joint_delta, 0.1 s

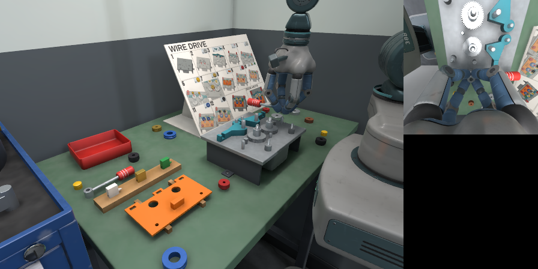R joints 83 -95 -11 138 1 51 64, 319 -118 124, 3 -1 -100, 60 -80 2, 11, tips 0 -14 156, 15 0 157, 0 16 157, -15 0 156. Torso joints 573. Base. Camera 133 524 364, 52 -72 -45, -82 -58 -1

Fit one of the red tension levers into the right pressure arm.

R504501499506495489509489t500518489i471500480m502471481r526500483 B500500500
